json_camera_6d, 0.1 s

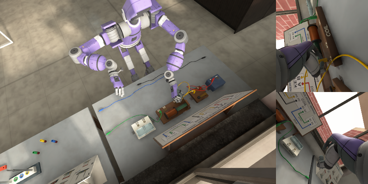R -128 28 1038, -4 91 41, 49 37 -79, 13, tips 17 27 107, 17 67 108, 6 43 74, -10 40 66. L 351 58 1169, 84 53 15, 45 -82 36, 2, tips 18 -34 106, 19 -57 108, 6 -45 62, -10 -43 56. Base. Camera 1158, -12 -45 -88
{"right": {"position": [-0.128, 0.028, 1.038], "rotation": [0.869, -0.170, 0.464, 0.493, 0.371, -0.787], "gripper": 0.013, "thumb": [0.017, 0.027, 0.107], "index": [0.017, 0.067, 0.108], "middle": [0.006, 0.043, 0.074], "ring": [-0.010, 0.040, 0.066]}, "left": {"position": [0.351, 0.058, 1.169], "rotation": [-0.313, 0.235, 0.920, 0.452, -0.815, 0.362], "gripper": 0.002, "thumb": [0.018, -0.034, 0.106], "index": [0.019, -0.057, 0.108], "middle": [0.006, -0.045, 0.062], "ring": [-0.010, -0.043, 0.056]}, "base": [0.000, 0.000, 0.000]}

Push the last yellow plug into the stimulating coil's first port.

{"right": {"position": [-0.128, 0.028, 1.038], "rotation": [0.869, -0.170, 0.464, 0.493, 0.371, -0.787], "gripper": 0.013, "thumb": [0.017, 0.027, 0.107], "index": [0.017, 0.066, 0.108], "middle": [0.006, 0.043, 0.074], "ring": [-0.010, 0.040, 0.066]}, "left": {"position": [0.353, 0.061, 1.175], "rotation": [-0.313, 0.235, 0.920, 0.452, -0.815, 0.362], "gripper": 0.000, "thumb": [0.020, -0.047, 0.100], "index": [0.021, -0.044, 0.100], "middle": [0.006, -0.045, 0.063], "ring": [-0.010, -0.042, 0.056]}, "base": [0.000, 0.000, 0.000]}
